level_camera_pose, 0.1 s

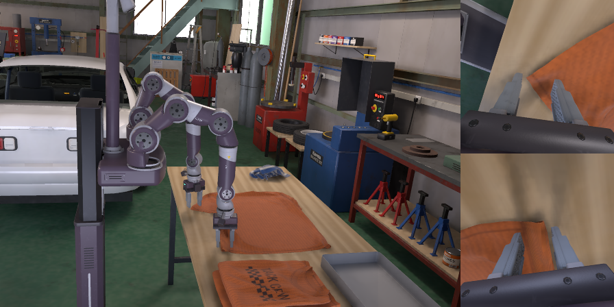R 35 806 1549, 5 100 1, -100 5 -3, 44. L -119 804 1931, 4 100 2, 88 -5 48, 46. Base. Camera 1654, 2 27 96, 100 -7 0
R509701637505600501400505497044 L470701733504600502588495548046 B500500500

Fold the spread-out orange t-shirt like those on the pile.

R509704637 L470704733
